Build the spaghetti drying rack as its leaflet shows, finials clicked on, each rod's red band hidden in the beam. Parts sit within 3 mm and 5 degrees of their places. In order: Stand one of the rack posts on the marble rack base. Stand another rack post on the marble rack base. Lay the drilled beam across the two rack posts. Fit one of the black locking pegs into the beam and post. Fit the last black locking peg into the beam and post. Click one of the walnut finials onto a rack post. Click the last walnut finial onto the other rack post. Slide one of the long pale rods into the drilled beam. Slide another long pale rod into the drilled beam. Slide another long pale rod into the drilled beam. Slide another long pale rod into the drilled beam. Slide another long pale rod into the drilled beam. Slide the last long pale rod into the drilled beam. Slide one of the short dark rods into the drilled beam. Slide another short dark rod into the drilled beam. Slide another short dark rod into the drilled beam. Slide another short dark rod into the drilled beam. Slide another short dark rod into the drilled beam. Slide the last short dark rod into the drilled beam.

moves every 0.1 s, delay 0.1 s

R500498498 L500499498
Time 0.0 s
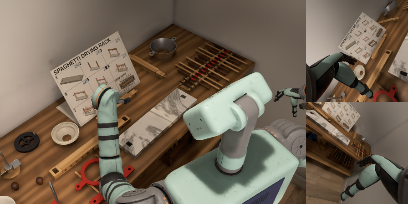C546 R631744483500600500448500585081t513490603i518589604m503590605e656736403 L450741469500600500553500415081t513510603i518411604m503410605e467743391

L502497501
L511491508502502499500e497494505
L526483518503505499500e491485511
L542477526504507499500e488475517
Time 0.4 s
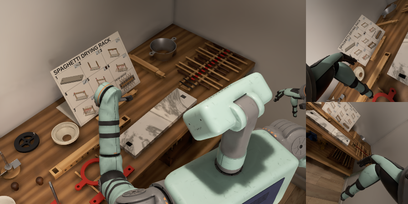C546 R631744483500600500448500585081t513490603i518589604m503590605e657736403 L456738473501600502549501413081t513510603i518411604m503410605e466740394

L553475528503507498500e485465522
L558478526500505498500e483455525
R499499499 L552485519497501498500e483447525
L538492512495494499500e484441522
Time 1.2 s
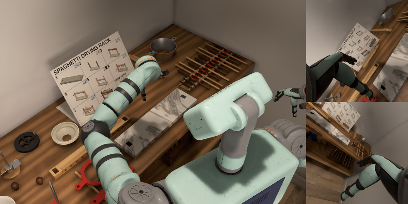C546 R631744483500600500447500585081t513490603i518589604m503590605e656736403 L479729488501600495568496427081t513510603i518411604m503410605e454694410

L464481500503474501500e498454500
L470482498503479501500e501466500
L480486498502487501500e502479500
L490492499502494501500e501492500
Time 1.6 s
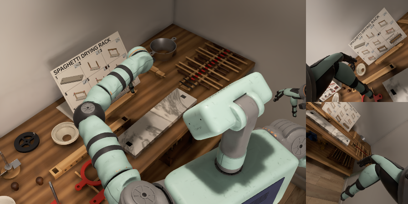C546 R630744483500600500447500585081t513490603i518589604m503590605e656736403 L467723488500600499587499450081t513510603i518411604m503410605e453681410

Le500498499
L500498498500500500500
hold
hold
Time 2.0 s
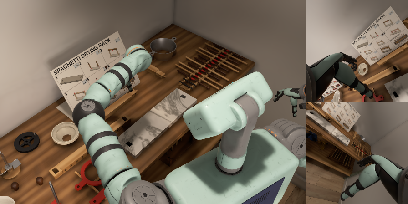C546 R631744483500600500447500585081t513490603i518589604m503590605e656736403 L466722488500600500588500453081t513510603i518411604m503410605e453678409

B501497501
B505490505
R501499500 L501499500 B510481509
B514473513
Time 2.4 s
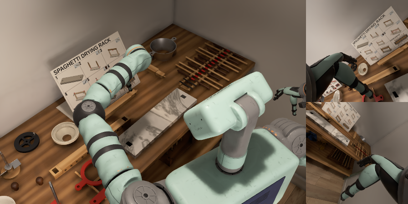C546 R631743487500600500446500584081t513490603i518589604m503590605e658736409 L466721489500600500589500454081t513510603i518411604m503410605e455678412

B518465517
B522458521
B525451524
B527447526
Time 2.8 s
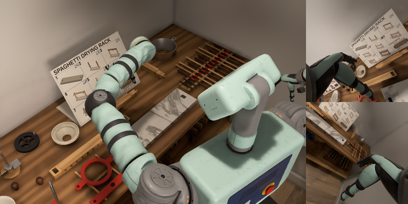C546 R634744511500600500441500581081t513490603i518589604m503590605e666736433 L470722503500600500591500459081t513510603i518411604m503410605e463678424

B529444528
B531441529
B532440530
B531440530
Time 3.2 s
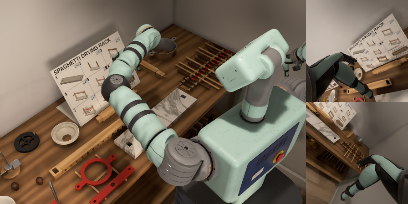C546 R635744543500600500434500575081t513490603i518589604m503590605e674736468 L472722521500600500595500468081t513510603i518411604m503410605e472678442

B530442528
B529445527
B526449525
B523455522
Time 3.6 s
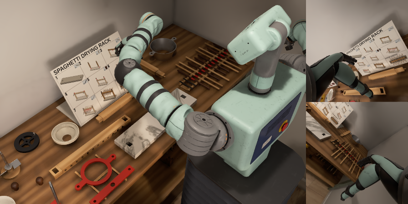C546 R634745574500600499428500570081t513490603i518589604m503590605e679736502 L473722539500600499597500475081t513510603i518411604m503410605e480678458

B520462519
B516469515
B511477511
B507487507
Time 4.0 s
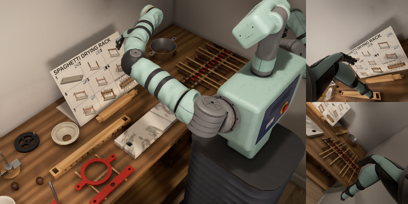C546 R632745592500600499425500566081t513490603i518589604m503590605e680736521 L473722549500600499598500480081t513510603i518411604m503410605e483678468

hold
hold
hold
hold
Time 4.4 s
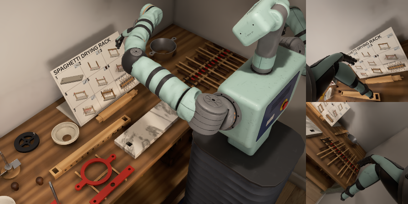C546 R631744592500600500425500566081t513490603i518589604m503590605e680736523 L472722548500600500598500481081t513510603i518411604m503410605e483678469

hold
hold
hold
hold
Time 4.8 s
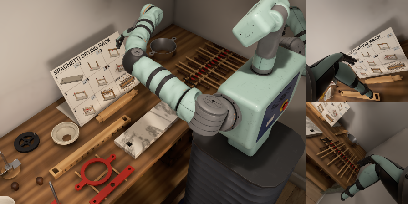C546 R632745593500600500425500566081t513490603i518589604m503590605e680736523 L473722549500600499598500481081t513510603i518411604m503410605e484678470

hold
hold
hold
R500502500e506495499 L501502500e501504502
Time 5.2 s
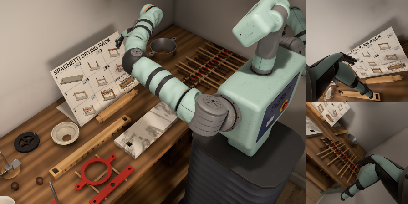C546 R631744593500600500425500566081t513490603i518589604m503590605e680736523 L473722549500600500598500481081t513510603i518411604m503410605e484678470

R500507500e513490497 L500508500e499509502
R500512499e514493496 L500513499e498514501
R500516498e512498496 L499517498e496518501
R500521498500500500500e510502496 L499521498e496521502
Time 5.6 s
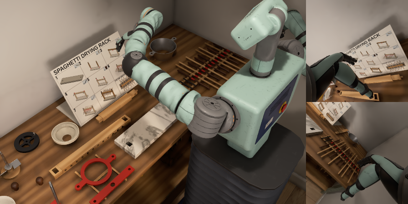C546 R631750593500600500425500566081t513490603i518589604m503590605e685733522 L473728549500600500598500481081t513510603i518411604m503410605e483684470

R500523498e507505497 L500524498e496523502
R500520499e505507497 L500520499e496521502
R500518499e503508498 L500518499e496518502
R500516498e502508499 L500516498e496517502
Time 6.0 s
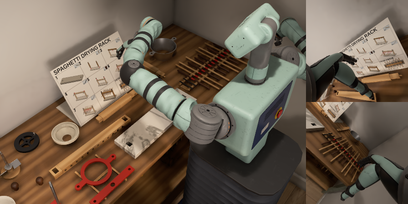C546 R631760593500600499425501566081t513490603i518589604m503590605e688736520 L473738549500600500598500481081t513510603i518411604m503410605e481693471

R501515498e502508499 L500516498e496517502
R500515498500500500500e501509500 L500516498500500499500e496517503
R500516499e501510500 L500516498e496516503
R500516499e500510499 L500516499e496516503
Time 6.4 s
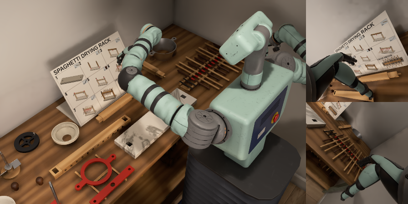C546 R631768593501600499425501566081t513490603i518589604m503590605e688740520 L473746549501600500598499481081t513510603i518411604m503410605e478701471

R500513498e500509499 L500514499e496515503
R500514498e500509499 L500513498e496514503
R500514499e500509500 L500514498e496514503
R500514499e500509500 L500515498e496514504
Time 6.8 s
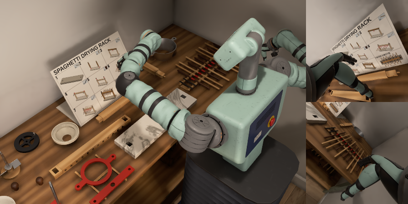C546 R631775593500600499425501566081t513490603i518589604m503590605e688744519 L472753549501600500598499481081t513510603i518411604m503410605e476707472

R500516498e499510499 L500516499499500500500e495515504
R500518499e499512499 L500518499e494517504
R501520499e498512499 L500520499e493518504
R500520499e498512498 L500520498e493518503
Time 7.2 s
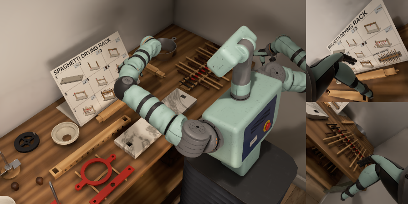C546 R631784593501600499425501566081t513490603i518589604m503590605e688748518 L473762549501600499598499481081t513510603i518411604m503410605e473714473

R500518498e497511498 L500517498e494515503
R501516498e497510499 L501516498e494513503
R501518498e497511499 L501518498e494514504
R500518498e496510499 L500516499e494512504
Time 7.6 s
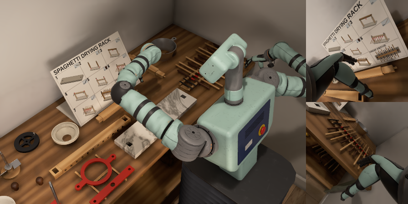C546 R631793593501600499425501566081t513490603i518589604m503590605e687753517 L473771549501600499598499481081t513510603i518411604m503410605e470721474

R500514499e496509498 L500513499501500500500e495510503
R500510499e496507498 L501509498e495508503
R500505498e497501499 L501503497e500501502
R501501498501500501500e499497499 L501499498500500501500e503496502
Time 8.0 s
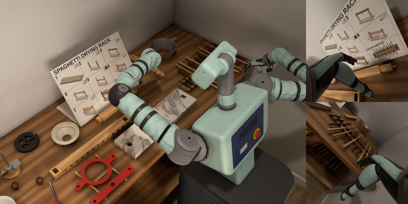C546 R631798593501600499425501566081t513490603i518589604m503590605e685756515 L473776549501600500598499481081t513510603i518411604m503410605e468723475

hold
R501500498500500500500
hold
L499501499
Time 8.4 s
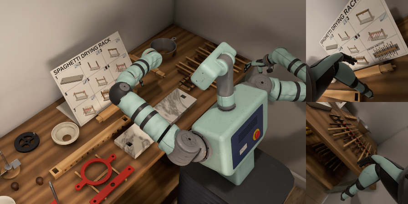C546 R632798593500600500425500566081t513490603i518589604m503590605e685755515 L473775549499600500598501481081t513510603i518411604m503410605e469722475

R497498499500499500500t500503501i500497501m500497500
R489495499502495500500t500509501i500491501m500491500e499509507
R477491499504490500500t500512501i500489501m500488500e496522516
R462485500506484501500t500512500i500488500m500488500e493526528
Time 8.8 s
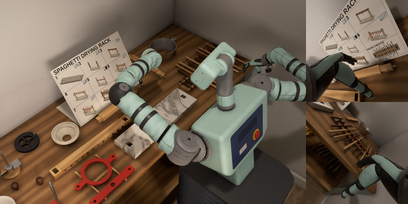C546 R626796593500600503420498560070t513498605i518580606m503581605e685759518 L473775549500600500598500481081t513510603i518411604m503410605e468722475

R451480501507479501500t500501500i500501500m500499500e492514540
R446478503508476500500t500512500i500492500m500496500e492502547
R446480505508476501500t500504500i500498500
R450486508508478501500m500495500
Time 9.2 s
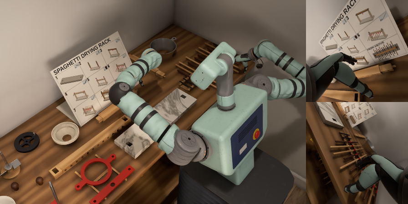C546 R603788595497599513404493529053t513508605i518573606m503575605e681762537 L473775549500600500598500481081t513510603i518411604m503410605e469722475

R455492513507480501500t500504500i500498500
R459500520507480502500t501519497i500488499m500494499
R460507525508479502500t500499500i500499500m500499500
R459510528508479501500
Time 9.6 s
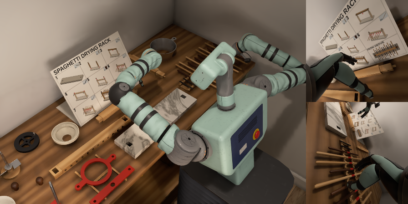C546 R584788603490597522401490497038t513517604i518567605m504570605e671761557 L473775549500600500598500481081t513510603i518411604m503410605e469721475

R457509527508479501500i500505500
R456504522508479501500
R455499517508479501500
R452493513508479502500
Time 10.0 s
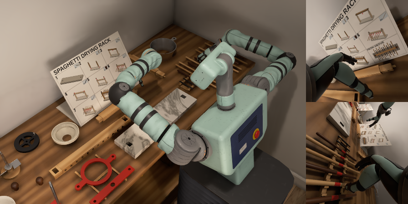C546 R564790614481594527407492464052t513507605i518571606m503572605e655756575 L473775549500600500598500481081t513510603i518411604m503410605e468721475

R449489510508478502500e453503533
R446486507509477502500e446515531
R443484505509477502500e439519528
R441483502508480501500e433516524
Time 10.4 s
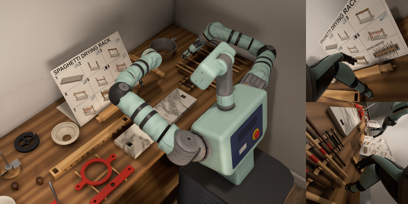C546 R540785618469590530425496434052t513507605i518571605m503572605e632759588 L473775549500600500598500481081t513510603i518411604m503410605e468721475

R440483500506485501500
R440485499504492501500
R441488498502497501500
R446493498
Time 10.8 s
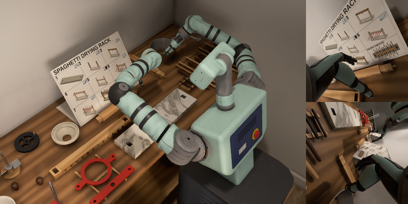C546 R514779618464589529436500423052t513507605i518572605m503572605e604761593 L473775549500600500598500481081t513510603i518411604m503410605e468721475

R452497497
R458502497
R463507497
R467514497
